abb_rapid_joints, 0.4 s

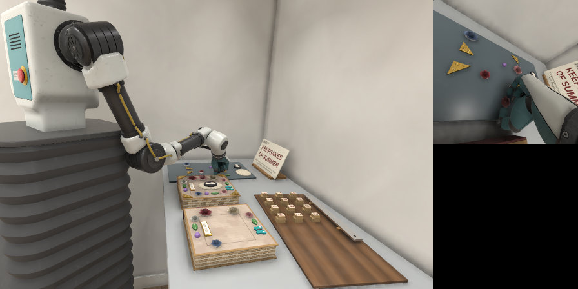R joints 17 3 84 20 -68 -28, 532 -204 4, 0 0 -100, 90 44 0, 19, tips 17 24 107, 17 71 107, 6 44 75, -10 40 66, -21 39 59. Torso joints 462. Base. Camera -304 -778 398, 80 56 -23, 58 -81 5
MoveAbsJ [17.3,3.0,83.9,19.6,-67.9,-28.4], vmax, fine, tool0;
g_MoveTo 18.6;
Set_thumb [16.7,23.6,106.5];
Set_index [17.0,70.7,107.4];
Set_middle [6.3,43.7,74.5];
Set_ring [-9.9,40.2,66.4];
Set_little [-21.4,39.3,59.3];
Set_torso [462.3];
Set_base [0.0,0.0,0.0];

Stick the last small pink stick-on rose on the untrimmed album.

MoveAbsJ [17.4,3.0,83.7,19.6,-67.9,-28.5], vmax, fine, tool0;
g_MoveTo 9.7;
Set_thumb [17.7,28.5,106.5];
Set_index [17.8,62.2,108.3];
Set_middle [6.3,43.7,74.6];
Set_ring [-9.9,40.3,66.6];
Set_little [-21.1,39.3,59.3];
